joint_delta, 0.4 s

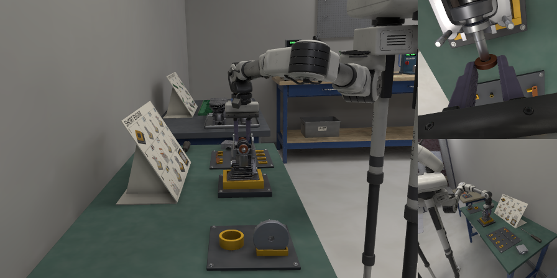R joints -56 105 89 128 77 81 21, 615 -57 976, 1 -1 -100, 100 -2 1, 27. Torso joints 668. Base. Camera 666 1247 1290, 5 -97 -23, -100 -4 -4

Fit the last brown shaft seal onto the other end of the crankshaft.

R466498497505500503528473 B500500500
